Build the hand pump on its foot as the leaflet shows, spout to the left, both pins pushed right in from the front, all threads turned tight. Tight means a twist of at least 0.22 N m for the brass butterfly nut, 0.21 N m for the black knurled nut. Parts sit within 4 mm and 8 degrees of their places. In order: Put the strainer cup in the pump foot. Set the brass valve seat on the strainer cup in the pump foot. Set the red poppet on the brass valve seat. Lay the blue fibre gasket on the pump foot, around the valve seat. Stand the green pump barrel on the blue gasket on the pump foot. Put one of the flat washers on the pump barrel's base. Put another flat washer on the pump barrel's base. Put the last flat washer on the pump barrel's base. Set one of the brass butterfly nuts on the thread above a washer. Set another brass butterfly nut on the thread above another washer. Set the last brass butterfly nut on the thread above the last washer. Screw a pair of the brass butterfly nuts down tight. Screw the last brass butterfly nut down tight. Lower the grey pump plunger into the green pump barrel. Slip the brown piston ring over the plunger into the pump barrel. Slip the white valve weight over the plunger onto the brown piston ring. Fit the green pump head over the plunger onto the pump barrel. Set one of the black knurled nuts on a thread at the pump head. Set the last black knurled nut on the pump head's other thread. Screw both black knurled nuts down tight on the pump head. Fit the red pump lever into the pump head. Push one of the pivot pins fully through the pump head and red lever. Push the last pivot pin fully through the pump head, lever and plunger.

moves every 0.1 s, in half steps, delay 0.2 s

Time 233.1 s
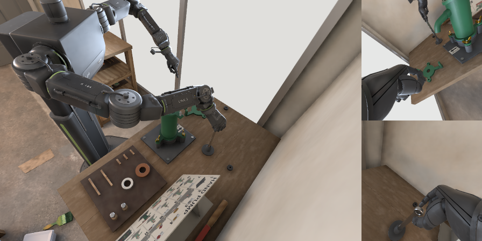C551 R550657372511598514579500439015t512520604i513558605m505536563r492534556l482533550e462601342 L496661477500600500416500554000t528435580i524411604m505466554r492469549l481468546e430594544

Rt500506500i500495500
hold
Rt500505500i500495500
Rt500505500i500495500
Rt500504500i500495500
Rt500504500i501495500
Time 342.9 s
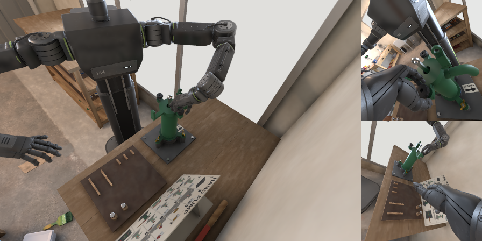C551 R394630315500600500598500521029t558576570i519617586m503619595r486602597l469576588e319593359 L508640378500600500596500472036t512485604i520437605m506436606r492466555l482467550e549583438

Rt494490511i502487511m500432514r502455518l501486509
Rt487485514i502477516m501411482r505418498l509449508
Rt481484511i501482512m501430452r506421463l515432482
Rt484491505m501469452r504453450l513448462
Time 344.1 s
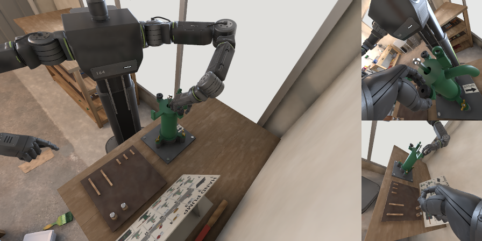C551 R395630316500600500598500521000t528566579i524593602m504534554r492531550l481532546e319593359 L508639377500600500596500472036t512485604i520437605m506436606r492466555l482467550e549581438

R599498596499482502500 L531444514499462497500
R599498596499482502500 L541458517501456498500
R599498596500482500500 L547472518499452497500
R599498596500482500500 L552488518499452497500
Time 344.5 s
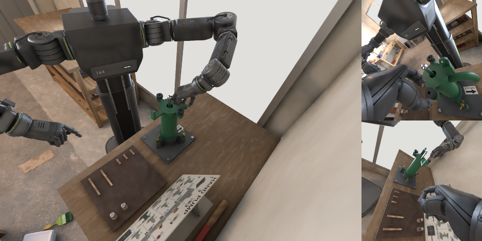C551 R409630328499600499596501530000t528566579i524593602m504534554r492532549l481531546e324592353 L510629378501600500598499481036t512485604i520437605m506436606r492466555l482467550e549577443

R599498596500482500500 L552502518500452496500
R599498596500482500500 L546520517500452496500
R599498596500482500500e612490438 L538534515500452496500
R599498596500482500500 L528544512499454497500
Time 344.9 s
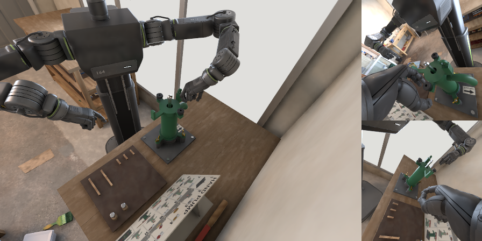C551 R428630346498600498591503540000t528566579i524593602m504534554r492532549l481531546e335593343 L519625381503600500599497511036t512485604i520437605m506436606r492466555l482467550e550578454

R597498595500482500500 L522548510499456497500
R597498595500482500500 L514540508499466497500
R597498595500482500500 L506524506
R597498595500482500500e653486482 L501508503500492500500
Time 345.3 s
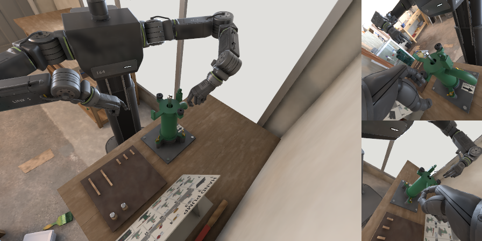C551 R445630361497600497587504550000t528566579i524593602m504534554r492532549l481531546e355591333 L525631383505600502592495538036t512485604i520437605m506436606r492466555l482467550e550583462

R597498595500482500500e655484495
R586508584500484500500e638492505
R566526566500488500500e602504508
R539534541500492500500e564514509
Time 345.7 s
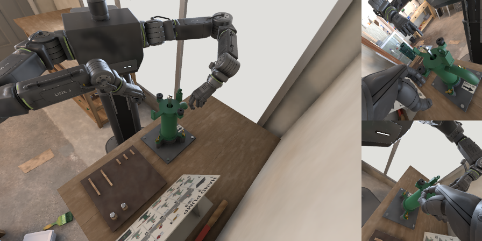C551 R459629375496600497582505558000t528566579i524593602m504534554r492532549l481531546e380589328 L526635383505600502589495546036t512485604i520437605m506436606r492466555l482467550e550584464

R517526519 Le500500496
Re509508501
hold
hold
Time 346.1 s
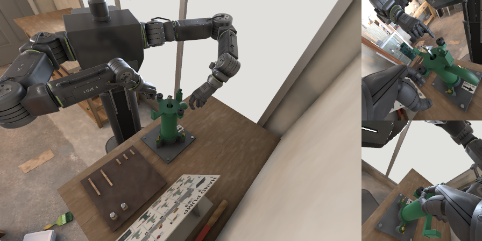C551 R470633385495600497577506563000t528566579i524593602m504534554r492532549l481531546e394590330 L526635383505600502589495546036t512485604i520437605m506436606r492466555l482467550e550585464

hold
hold
hold
hold
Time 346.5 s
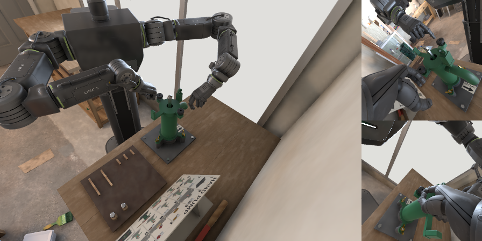C551 R471634385496600497577505563000t528566579i524593602m504534554r492532549l481531546e394590329 L526635383505600502589495546036t512485604i520437605m506436606r492466555l482467550e550584464

R496500500 L496498500
hold
hold
hold
Lt501500500i500499500
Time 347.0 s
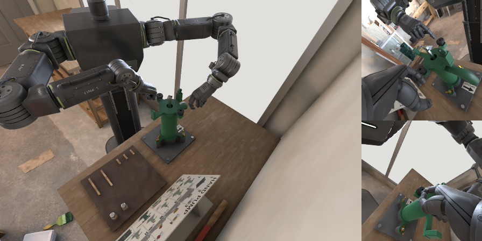C551 R471634385496600497577506563000t528566579i524593602m504534554r492532549l481531546e394590329 L526635383505600502589495546036t512485604i520437605m506436606r492466555l482467550e550584464

Lt513494501i501491500m500496501r500500501
Lt534478495i502473497m500486502r499500516l500501505
Lt544460482i502455486m499457496r497481539l497493525
Lt533447467i502457481m498443483r494439541l489464537
Lt504444461i501469480m498453480r494415513l484438523
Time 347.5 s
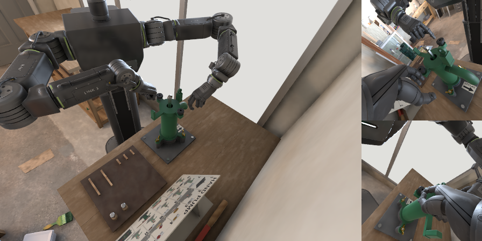C551 R471634385496600497577506563000t528566579i524593602m504534554r492532549l481531546e394590329 L526635383505600502589495546038t534475604i521420605m506428607r492467563l482468553e550584464

Lt489461471m499479487r496429490l484439501
Lt488480486i500496496m499492493r499471488l492466491
Lt493497500i500503503m500504503r500495496l498491494
Lt496507509i501510509m500543517r501519511l500504502
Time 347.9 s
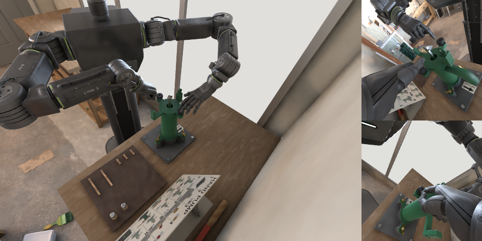C551 R471634385496600497577506563000t528566579i524593602m504534554r492532549l481531546e394590329 L526635383505600502589495546024t552415563i522382584m504376590r485384588l466407581e550584464

Lt491514514i502520515m501583500r504563508l507534509
Lt483518514m501583465r506582476l515561490
Lt484513509m500552451r505563454l515557467
Lt488508504i500507504m500515464r503527455l513532461
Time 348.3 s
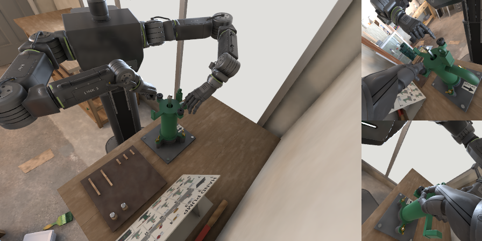C551 R471634385496600497577506563000t528566579i524593602m504534554r492532549l481531546e394590329 L526635383505600502589495546003t545419571i523391592m505416606r487405599l466412583e550584464

Lt494503500i500506503l507505474
Lt497503501m500500494r500500494l501500492
L496500500t499502501m500499496r500499496l500500496
R495504501 L496504500t500502501r500500498l500500498
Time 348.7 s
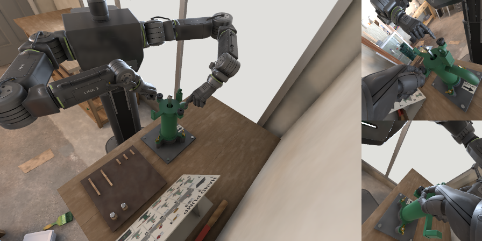C551 R471634385496600497577506563000t528566579i524593602m504534554r492532549l481531546e394590329 L526635383505600502589495546000t528433579i524406601m505467558r492469553l482469549e550584464

R495510501 L494510499r500500498
R495518501 L496518500r500500499
R496524502 L496524500l500500499
R498526499 L497526505
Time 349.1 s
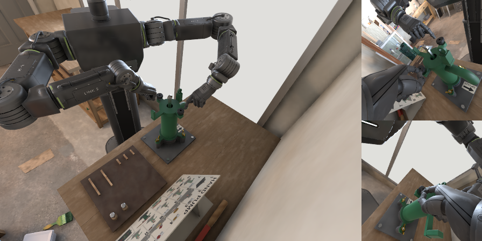C551 R470635385496600497577506563000t528566579i524593602m504534554r492532549l481531546e394590329 L526636383505600502589495546000t528435580i524407602m505466554r492469550l482469546e550585464

R498524499 L497524505
R495514509 L497514494
R493504524 L494504478
R504500533 L482498471
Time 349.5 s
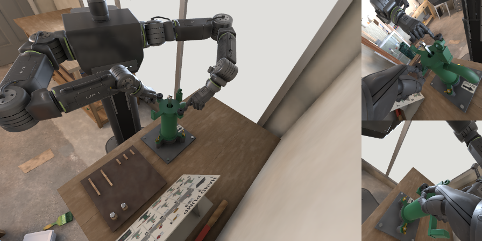C551 R470640385496600497577506563000t528566579i524593602m504534554r492532549l481531546e394593329 L526640383505600502589495546000t528435580i524407602m505466554r492469549l482469546e550586464

R521498535 L468498472
R535500536i500502499 L453498473
R543498538i501507497 L446498478e500482463
R547502527i500514495 L445500491i503487496
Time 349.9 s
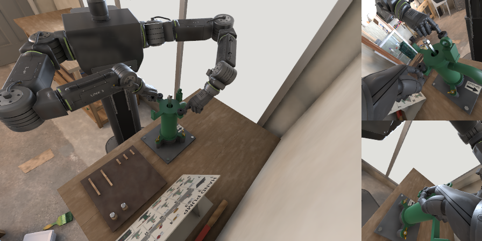C551 R471640389495600497577506564000t528566579i524586604m504534554r492532549l481531546e397593330 L524640379505600502589495546000t528435580i523414604m505466554r492469549l482469546e551585459

R545502510498502499500i496514496 L455500506501500498500i504487495
R532500488i494508497 L476500521i504495497
R511498476i496503499 L491500527500500500500i501500500
R485498466i499499500 L513498530i501502501
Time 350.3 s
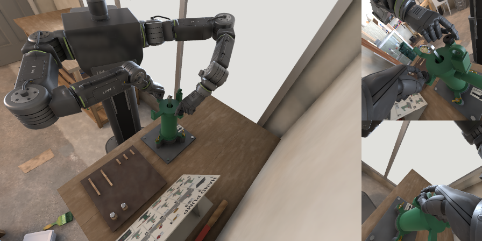C551 R479640394496600497576506564000t528566579i526593601m504534554r492532549l481531546e405593332 L516640377505600502588494546000t528435580i523406601m505466554r492469549l482469546e551582455

R465498464i500498501 L529498530
R456500463 L540498530i500502501
R456500468i502497502 L545500526i499504502
R455500481i504494503 L545498514i496508504
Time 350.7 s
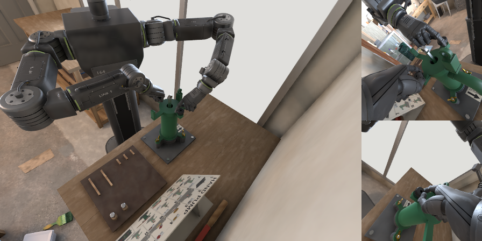C551 R477640388496600497577505563000t528566579i521600598m504534554r492532549l481531546e402594331 L518640382505600502589495546000t528435580i526400599m505466554r492469549l482469546e551584460

R457500498i506493503 L539498497i495508504
R468500516i507493503 L523498481i495507503
R481500528i506493503 L504498472i495504502
R503500534i502498501 L484498472i498501500
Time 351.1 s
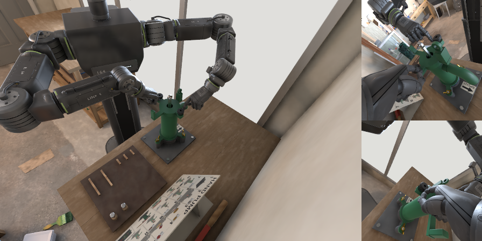C551 R471640385496600497578505563000t528566579i522594601m504534554r492532549l481531546e394594329 L525640384505600502589495546000t528435580i526407602m505466554r492469549l482469546e550586464

R523500536i500501500e545492510 L467500474i500498499
R536500537i499502499 L455500474i501498499
R542498536i498503499 L447500476i501496499e500482461
R543500525i498509497 L444502489
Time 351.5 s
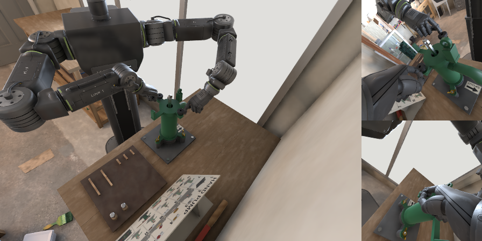C551 R471640389496600496577506564000t528566579i526587604m504534554r492532549l481531546e397594330 L524640379505600502589495546000t528435580i523414604m505466554r492469549l482469546e551585459

R542500508i496511497 L453502505i505490497
R529498489i495507498 L474500522i504491497
R512498475i495506498 L493500528i502496498
R487498467i499502499 L513498530i501499500
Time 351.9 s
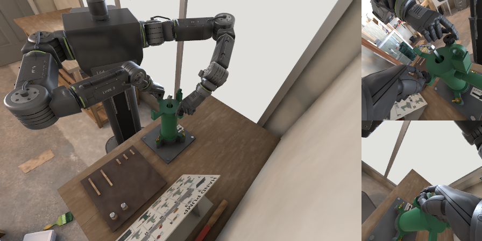C551 R478640394496600497576505564000t528566579i527590602m504534554r492532549l481531546e406593332 L516640377505600503588494546000t528435580i523410603m505466554r492469549l482469546e551582455

R466498462i500499500 L529498530i500502501
R456500463 L540498527i499502501
R454500467i502496502 L545500526i499506502
R455500481i505491504 L545498514i496509504
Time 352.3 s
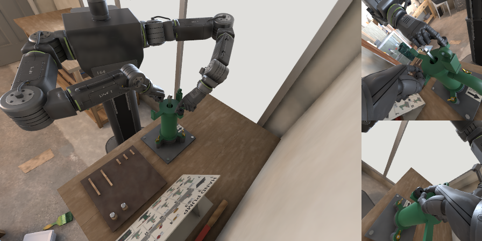C551 R478640389496600497577505564000t528566579i523597600m504534554r492532549l481531546e402594331 L517640381505600502589495546000t528435580i525402600m505466554r492469549l482469546e551584460

R457500498i507494503 L540498498i495508504
R468500516i507493503 L523498481i495506502
R482500527i502497501 L504500472i496503501
R504500533i499499500 L482498471i498500500
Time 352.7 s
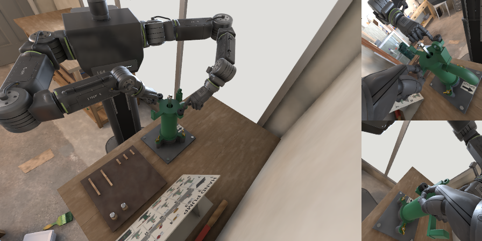C551 R472640385496600497577505563000t528566579i523593602m504534554r492532549l481531546e394594329 L525640384505600502589495546000t528435580i527407601m505466554r492469549l482469546e550586464

R523500536i499501499e543494509 L467498474i500498500
R536500537i499502499e555492513 L454498476i501499500
R541498537i499504499 L446500478i501496499e500482461
R543500525i498510497 L446504490i504488496
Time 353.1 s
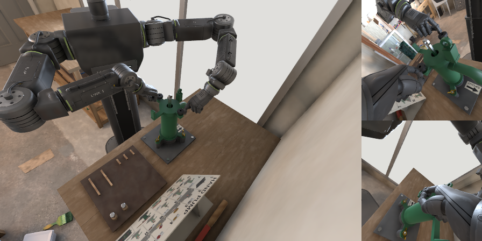C551 R472640390496600496577505564000t528566579i525583604m504534554r492532549l481531546e397594330 L523640379505600502589495546000t528435580i522416605m505466554r492469549l482469546e551585459

R543500509i496514496 L453502505i504486495
R530500487i494509497 L474500522i504491496
R512498475 L491500527i502498499
R485498466i499500500 L513500530i501501501
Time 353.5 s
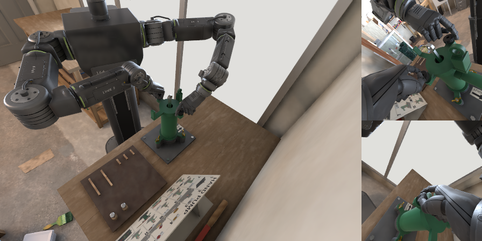C551 R479640394496600496576505564000t528566579i525592602m504534554r492532549l481531546e405593332 L515641377505600503588494546000t528435580i523407601m505466554r492469549l482469546e551582455

R466498462i501498501 L529498530
R456498463 L541498528
R456500468i502497501 L545498526i499504502
R455500481i504494503 L546498513i496507503
